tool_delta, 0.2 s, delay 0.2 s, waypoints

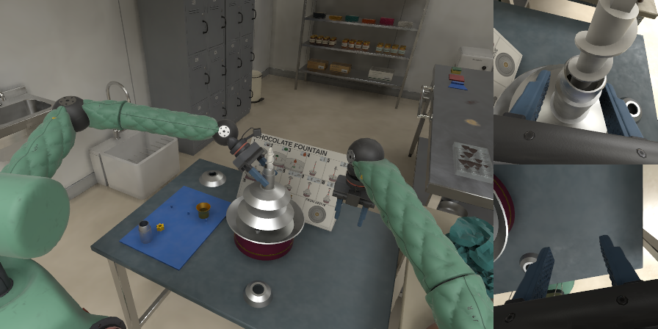R 309 614 695, 0 100 1, 89 0 -45, 54. L 91 606 875, 72 58 -39, -48 0 -88, 58. Base. Camera 885, 2 54 84, 100 -3 0

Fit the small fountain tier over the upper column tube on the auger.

R501500500 L498500465499500501500 B500500500
